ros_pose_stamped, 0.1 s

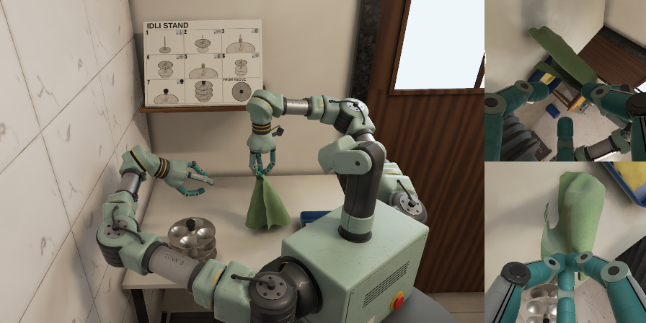R 512 -153 266, 0 -1 -100, -92 40 0, 0, tips 0 -6 147, 6 3 145, -9 6 148. L 569 34 269, -14 -81 -57, 80 -43 41, 39, tips 0 27 147, 24 -14 146, -24 -14 147. Base. Camera -333 562 959, 69 -52 -51, -61 -79 -2
right_pose: {position: {x: 0.5115, y: -0.1525, z: 0.2657}, orientation: {x: 0.549, y: -0.836, z: 0.001, w: 0.003}}
right_gripper: {position: 0.0000}
right_thumb: {thumb_x: 0.0000, thumb_y: -0.0059, thumb_z: 0.1468}
right_index: {index_x: 0.0058, index_y: 0.0028, index_z: 0.1453}
right_middle: {middle_x: -0.0092, middle_y: 0.0064, middle_z: 0.1476}
left_pose: {position: {x: 0.5685, y: 0.0342, z: 0.2693}, orientation: {x: 0.804, y: 0.375, z: -0.264, w: 0.379}}
left_gripper: {position: 0.0394}
left_thumb: {thumb_x: 0.0000, thumb_y: 0.0275, thumb_z: 0.1470}
left_index: {index_x: 0.0238, index_y: -0.0140, index_z: 0.1464}
left_middle: {middle_x: -0.0243, middle_y: -0.0139, middle_z: 0.1468}
base: {forward: 0.0000, left: 0.0000, turn_left: 0.000}

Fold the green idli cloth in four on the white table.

right_pose: {position: {x: 0.5103, y: -0.1189, z: 0.3276}, orientation: {x: 0.567, y: -0.823, z: 0.001, w: 0.004}}
right_gripper: {position: 0.0035}
right_thumb: {thumb_x: 0.0000, thumb_y: 0.0078, thumb_z: 0.1381}
right_index: {index_x: -0.0092, index_y: -0.0051, index_z: 0.1347}
right_middle: {middle_x: 0.0100, middle_y: -0.0054, middle_z: 0.1349}
left_pose: {position: {x: 0.5685, y: 0.0342, z: 0.2694}, orientation: {x: 0.804, y: 0.375, z: -0.264, w: 0.379}}
left_gripper: {position: 0.0396}
left_thumb: {thumb_x: 0.0000, thumb_y: 0.0276, thumb_z: 0.1470}
left_index: {index_x: 0.0242, index_y: -0.0137, index_z: 0.1472}
left_middle: {middle_x: -0.0241, middle_y: -0.0144, middle_z: 0.1467}
